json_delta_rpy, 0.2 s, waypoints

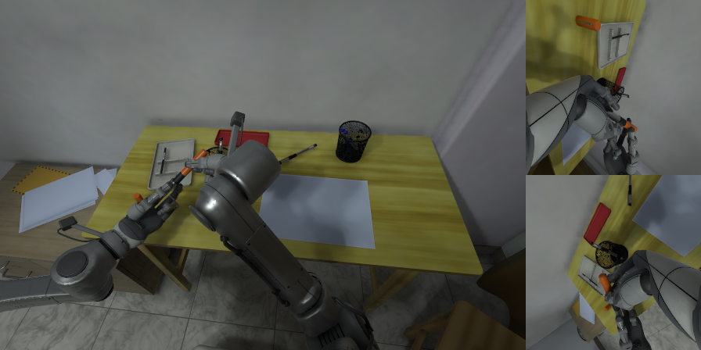R 552 39 185, 19 95 -24, 46 -30 -83, 9, tips 17 40 134, 32 67 138, 11 63 135, -12 46 60. L 513 93 152, 65 -62 43, -62 -10 78, 26, tips 15 -30 134, 25 -72 135, 6 -72 135, -11 -44 72. Base. Camera 199 -199 627, 61 14 -78, 16 -99 -6

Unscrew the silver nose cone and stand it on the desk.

{"right": {"position": {"x": 0.1, "y": 0.1, "z": 0.0}, "rotation": {"roll": -0.2, "pitch": -0.4, "yaw": 0.1}, "grip": 0.01, "thumb": {"thumb_x": 3.1, "thumb_y": 17.4, "thumb_z": -6.2}, "index": {"index_x": -1.5, "index_y": -3.2, "index_z": -0.8}, "middle": {"middle_x": -3.2, "middle_y": -12.5, "middle_z": -6.1}}, "left": {"position": {"x": -0.4, "y": 0.3, "z": -0.1}, "grip": 0.16, "thumb": {"thumb_x": 1.0, "thumb_y": -4.0, "thumb_z": 0.0}, "index": {"index_x": 0.0, "index_y": 5.9, "index_z": 0.1}, "middle": {"middle_x": 0.0, "middle_y": 6.3, "middle_z": 0.0}, "ring": {"ring_x": 0.0, "ring_y": 0.0, "ring_z": 0.1}}}
